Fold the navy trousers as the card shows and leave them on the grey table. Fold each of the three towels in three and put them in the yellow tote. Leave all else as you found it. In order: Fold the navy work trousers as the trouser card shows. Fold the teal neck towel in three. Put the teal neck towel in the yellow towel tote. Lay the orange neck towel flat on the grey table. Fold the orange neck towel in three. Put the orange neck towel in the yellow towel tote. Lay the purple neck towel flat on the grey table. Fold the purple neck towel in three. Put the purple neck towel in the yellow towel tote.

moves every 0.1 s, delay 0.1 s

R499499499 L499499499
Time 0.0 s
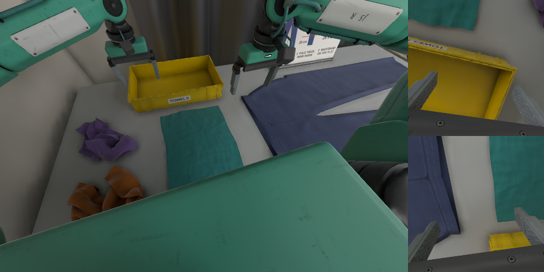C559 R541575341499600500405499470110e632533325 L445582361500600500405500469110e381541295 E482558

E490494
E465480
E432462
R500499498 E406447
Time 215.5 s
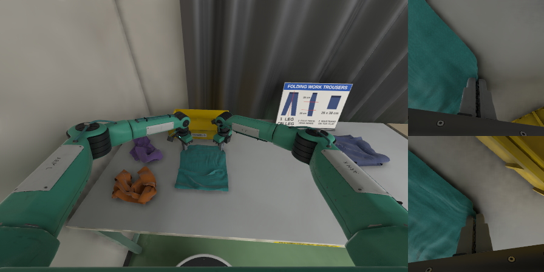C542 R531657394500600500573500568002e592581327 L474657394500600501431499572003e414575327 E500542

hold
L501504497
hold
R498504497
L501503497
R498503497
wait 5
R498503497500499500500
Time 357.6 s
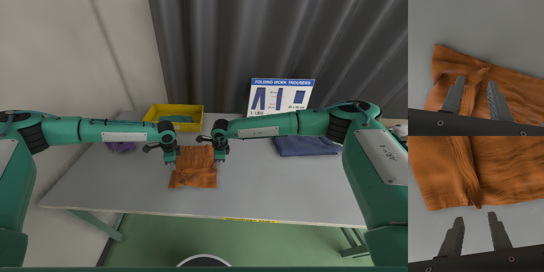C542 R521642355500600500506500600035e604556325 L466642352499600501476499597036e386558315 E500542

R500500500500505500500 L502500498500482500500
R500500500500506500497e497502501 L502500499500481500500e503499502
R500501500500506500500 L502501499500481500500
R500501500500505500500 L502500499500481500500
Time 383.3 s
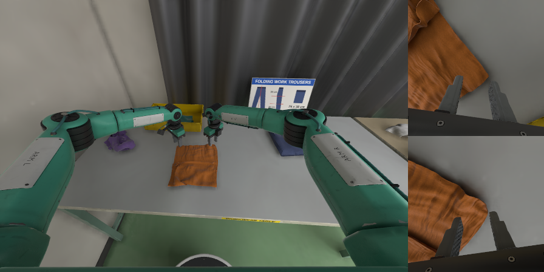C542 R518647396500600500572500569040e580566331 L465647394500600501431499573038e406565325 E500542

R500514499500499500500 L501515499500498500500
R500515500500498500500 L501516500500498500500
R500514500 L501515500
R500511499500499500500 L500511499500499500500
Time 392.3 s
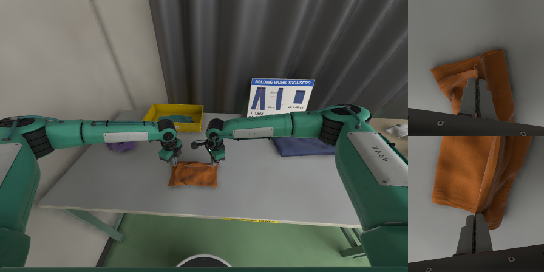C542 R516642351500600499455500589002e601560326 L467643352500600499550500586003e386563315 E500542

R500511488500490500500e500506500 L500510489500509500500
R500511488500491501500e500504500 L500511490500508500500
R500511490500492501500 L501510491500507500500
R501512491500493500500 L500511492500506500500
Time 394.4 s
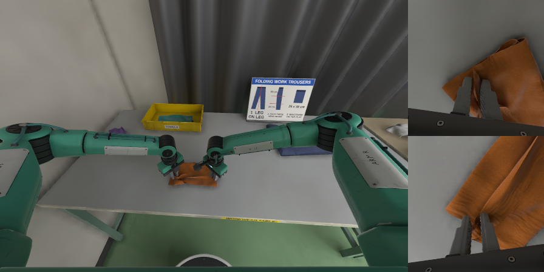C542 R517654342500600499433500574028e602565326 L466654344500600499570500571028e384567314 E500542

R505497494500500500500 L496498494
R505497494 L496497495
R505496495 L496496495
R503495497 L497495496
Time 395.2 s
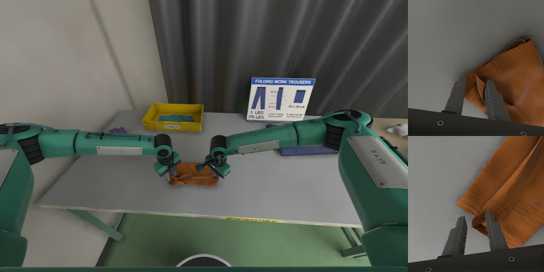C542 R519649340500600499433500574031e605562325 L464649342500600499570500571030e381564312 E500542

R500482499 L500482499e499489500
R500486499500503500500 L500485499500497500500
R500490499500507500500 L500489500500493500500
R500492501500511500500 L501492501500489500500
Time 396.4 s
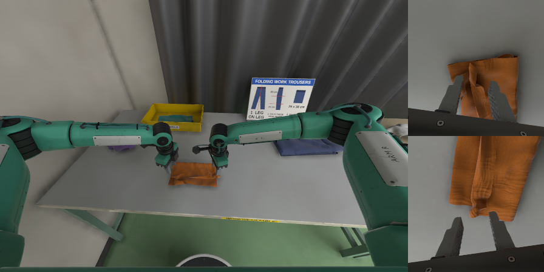C542 R519639346499600500476500597039e605557325 L465639347501600500526500596038e382560312 E500542

R500497509500515500503 L502497508500485501504
R500497509500515500500 L501497508500485500500
R500498509501515500500 L501497508500484500500
R500498508501515500500 L501498508501484500500
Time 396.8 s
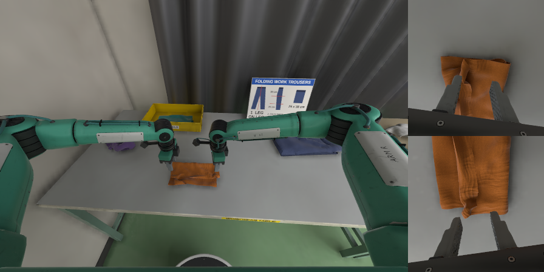C542 R519639351499600500501500600042e604558325 L465638351500600500500500600042e383560314 E500542

R500498508500515500503 L501498508501485500503
R500499507500515500500 L501499507500485500500e504499503
R500499507500515500500 L501499507500484500500
R500499507500515500500 L501499507500484500500
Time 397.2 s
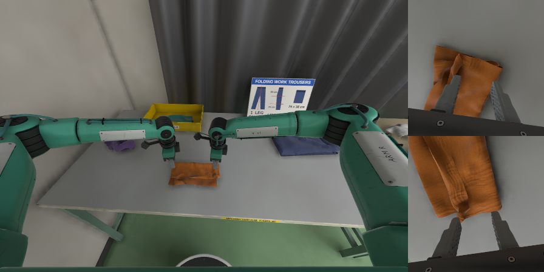C542 R518638354499600500521500598045e603558326 L465638355500600500480500598045e385560314 E500542

R501500507500515500503 L500500506500485500503
R500500506501514500500 L500500507500485500500
R500500507501514500500 L500500507500484500500
R500500507500515500500 L501500506500484500500
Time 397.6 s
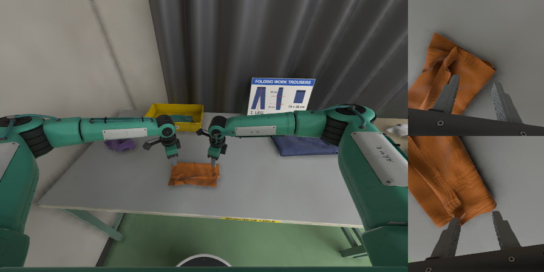C542 R518639357499600500542500591048e603559326 L465639358501600500458500591048e386561315 E500542

R500501506500515500503 L501500506500485500503
R500502506500515499500e494499502 L501501507500485500500e506500504
R501502506500514499500 L500502506500485500500
R500501506501512500500 L500501505501487500500
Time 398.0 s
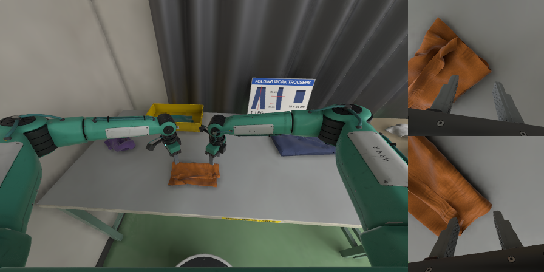C542 R519640361500600500563500578051e601559327 L465640361501600500436501577051e387561316 E500542

R500501504501510500500 L500501504501490500500
R501500502500507500500 L500500503500493500500
R501500501500505500500 L500500502500495500500
hold
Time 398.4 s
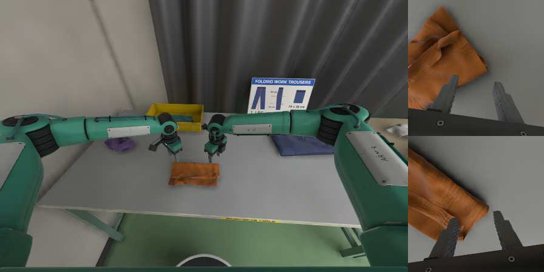C542 R519640362500600500570500571051e600559327 L465640363501600500429500571051e388562316 E500542

hold
hold
R501502499 L500502498
R502505498499500501500 L500505498499500500500
R503509497 L499509499
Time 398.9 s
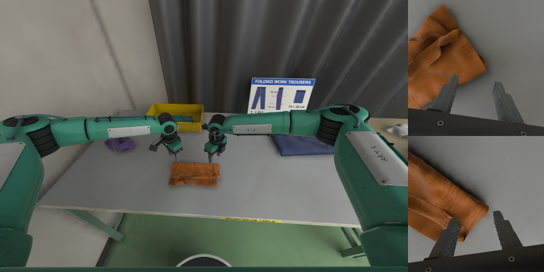C542 R519641362500600500570500571051e601560327 L465641363501600500429500570051e388563317 E500542

R504511497499500501500 L498511499499500499500
R503513497498500502500 L498513499498500498500
R502513498498500502500 L498514499498500498500
R501514498 L500514499
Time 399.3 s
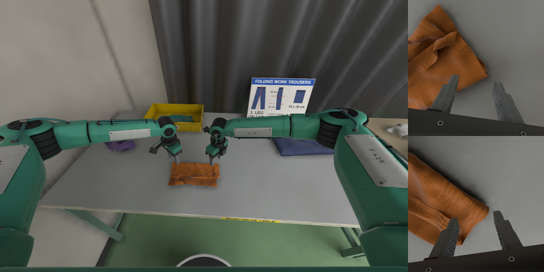C542 R520647361497600497570504571051e602564326 L464647363503600497429504570051e388566316 E500542

R501514498499500501500 L500514499499500499500
R500514498 L500514498e504506502
R500513499 L500513498
R500509499 L501509499
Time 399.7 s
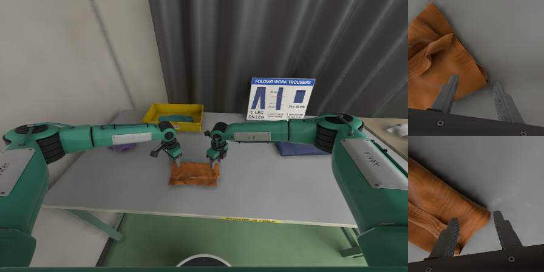C542 R520653361496600496570505571051e601568326 L464653363504600496429505570051e389569316 E500542

R500505499 L501506499
R500503499 L500502499
L500500499
hold
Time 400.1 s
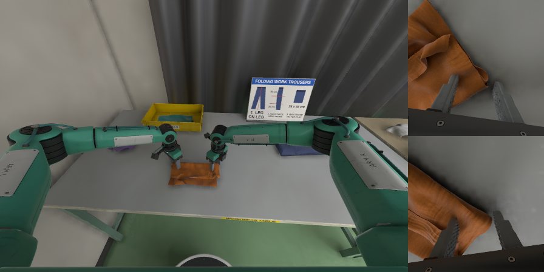C542 R520655361496600496570505571051e601569326 L464655363504600496429505570051e389570316 E500542

hold
L501500499
R501501499 L501502499
R501503499 L500503499
R500503498 L500503499
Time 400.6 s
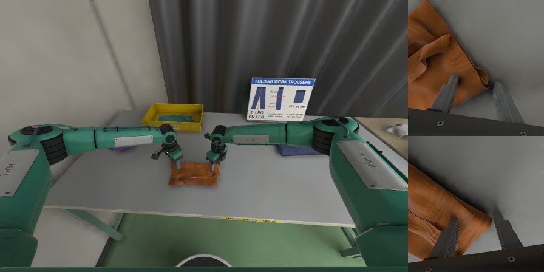C542 R520656361496600496570505571051e601569326 L464656363504600496429505570051e389570316 E500542

R500503498 L500503499
R500503499 L501503499
L501504499
hold
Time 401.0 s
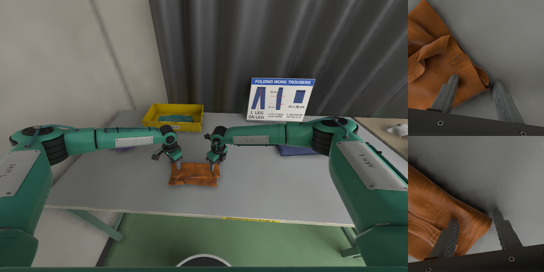C542 R520656362497600497570505571051e601570327 L464657363503600497429505570051e389571317 E500542

hold
hold
R499503498500499500496 L501503499500500500496
L501503498
R499503498499500501494 L501503498500500500494
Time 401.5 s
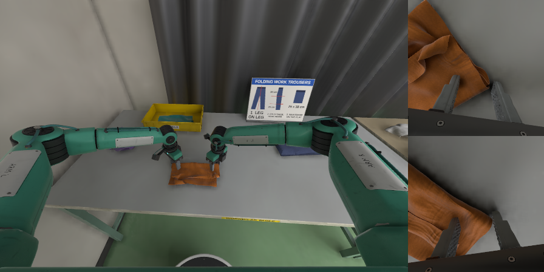C542 R520656361497600497570505571047e600570327 L465657363503600497429505570047e389571317 E500542

R499503497 L501502498
R499503497500500500495 L501502498500500500495
L501503498
R499503497500500500495 L501503498500500500495
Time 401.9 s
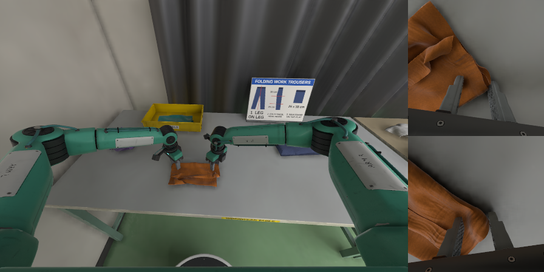C542 R519656361496600496570506571032e601570327 L465657362504600496429506570032e389571317 E500542

R499502497
R499503498500500500495 L501503498501500501494
R499503497
R500503498500500499494 L500503498500500501495
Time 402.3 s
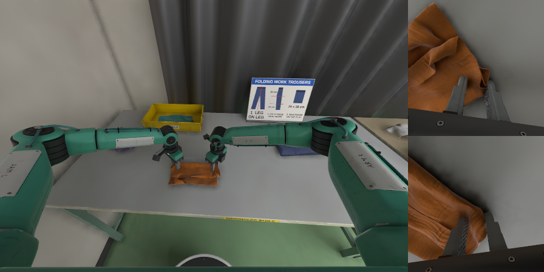C542 R519656360496600496570506571026e600570327 L466657362504600496429505570026e389571317 E500542

R499503498 L501503498
R500503498501500500495 L500503498500500500494
R499503498 L501503498
R500503498500500500494 L500503498501500501494
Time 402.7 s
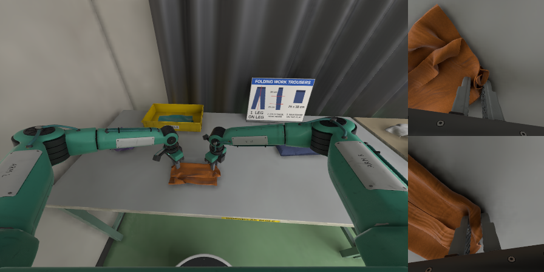C542 R518656360496600497570505571016e600570327 L466657361504600496429506571016e390571317 E500542

R500503498 L500503498
R500503498500500499496 L501504498500500500495
L501503497
R500503498
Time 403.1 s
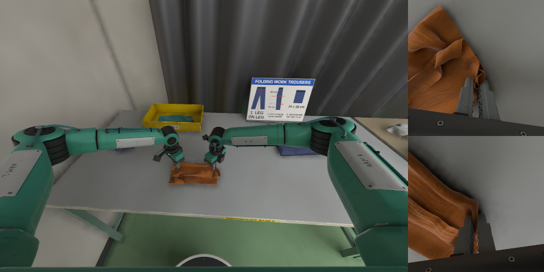C542 R518656359496600496570505571007e600570327 L467656361504600496429505571008e390571317 E500542

R500503497 L501503497
R499503497
hold
hold
hold
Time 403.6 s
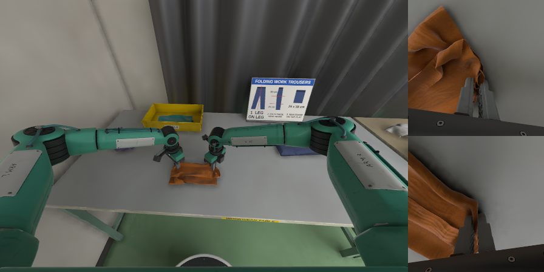C542 R517656359497600497570505571007e599570327 L467656361504600497429505571008e390571317 E500542

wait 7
R500502497
R500500497 L500501497
R500498496 L500498496
R500493496 L500494495
R501488495 L500489495500499501500
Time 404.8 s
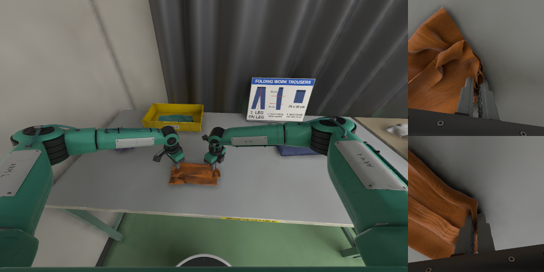C542 R517655358496600496570505571005e600569326 L467655359504600496429505571007e389570316 E500542

R501483495501500500500 L500483495
R501479496501500499495 L500479495501500501500
R501476497 L500476496
R502475498 L499474498501500501500
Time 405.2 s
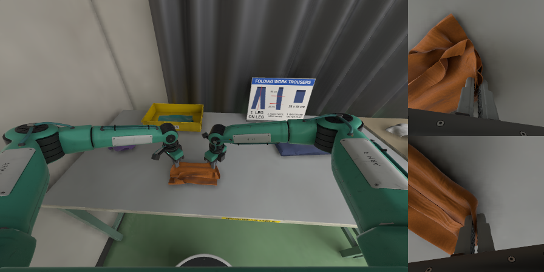C542 R517648356497600497570504571004e602564326 L467648358503600497429504570007e387566316 E500542

R502474499501500499500 L500473500e500484501
R502474500 L501473501501500501500
R503473501501500499500 L501473501
R503473501 L501473501501500501500
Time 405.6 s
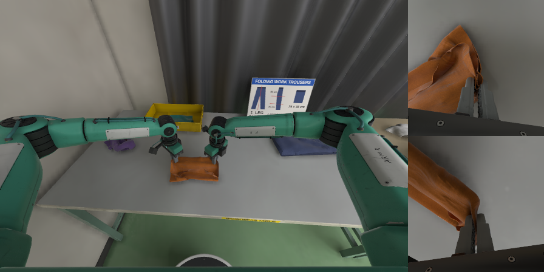C542 R518637356498600498570503571004e603558326 L467637358502600499429502570007e387560316 E500542

R503473502501500499500 L502473502
R503474503 L502474503501500502500
R503475503500500499500 L501474504
R502476503500500499500 L501475503
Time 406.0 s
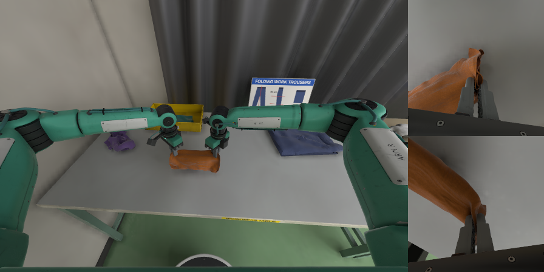C542 R519624358499600499570501571004e605553325 L468625360500600500429500570007e387555316 E500542

R502475504e498485500 L501474505e504487501
R502475506 L501475506e505486502
R503475508 L502475508
R503476509 L502476509
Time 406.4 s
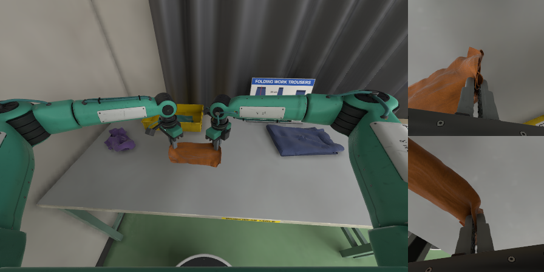C542 R520615360499600499570501571004e605546324 L469615362500600500429500570007e389549317 E500542

R502476511 L501476511
R502477511 L501477512
R502479511 L501478512
R502481511 L501481511
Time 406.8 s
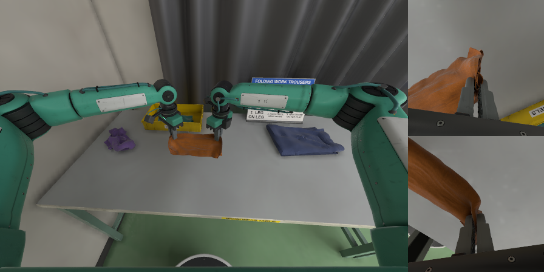C542 R520604366499600499570501571004e603542324 L469604368500600500429500570007e391546318 E500542

R502484509 L501484509
R502488507 L501488507
R501491505 L500491505
R501494503 L500494503
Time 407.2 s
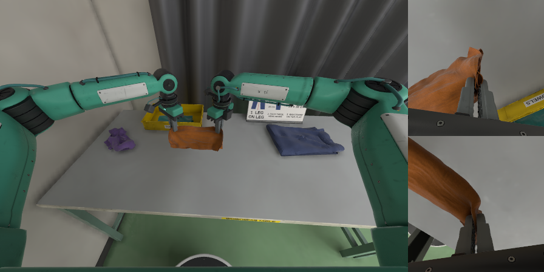C542 R521599370499600499570501571004e602540324 L470599372500600500429500570007e393544318 E500542

L500496501
R501498499 L500498500
hold
hold
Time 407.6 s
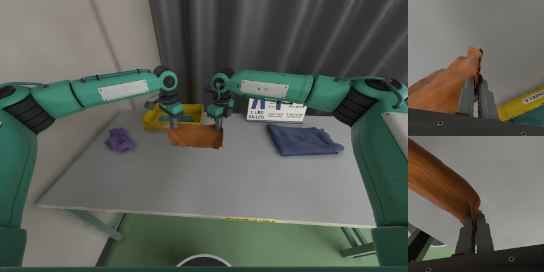C542 R521598370499600499570501571004e602540324 L470598373500600500429500570007e394543319 E500542

hold
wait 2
B505503500
B513509500
B521514500
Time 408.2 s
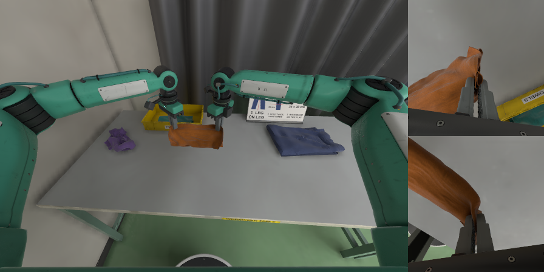C542 R521598371499600500570501571004e601540326 L469597373500600500429500570007e393543320 E500542

B529519500
B536523500
B541527500
B545529500
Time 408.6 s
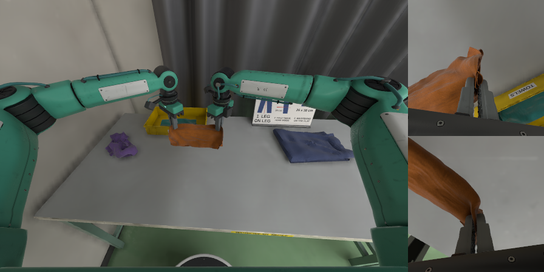C542 R521598370499600499570501571004e601540325 L470598373500600500429500570007e394543319 E500542

B549531500
L499499498 B552534500
R500500500 B552535500
B552534500
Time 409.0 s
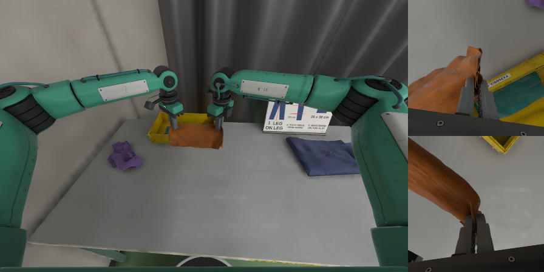C542 R521598370499600499570501571004e602540324 L469598373500600500429500570007e394543319 E500542

B551533500
B549532500
B544529500
B539525500
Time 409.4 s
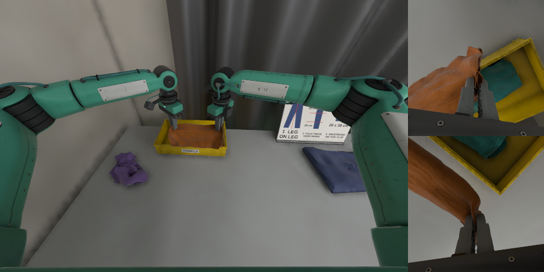C542 R521598370499600499570501571004e602540324 L470598372500600500429500570007e394543318 E500542

B533521500
B526517500
B519512500
B511507500
